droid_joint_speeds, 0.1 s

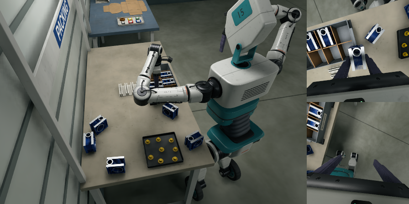R joints 150 41 -110 109 -43 97 -117, 330 -173 330, 0 0 -100, 0 -100 0, 128. L joints 90 73 -69 116 100 -109 113, 371 349 171, -1 0 -100, -93 36 1, 55. Torso joints 322. Base. Camera -564 810 1038, 65 -30 -70, -44 -90 -1

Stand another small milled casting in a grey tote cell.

[0.00, 0.00, 0.00, 0.01, 0.00, 0.00, 0.01, 0.00, -0.07, -0.51, -0.08, -0.33, -0.21, 0.06, 0.44, 0.65, 0.002, 0.000, 0.000, 0.00]
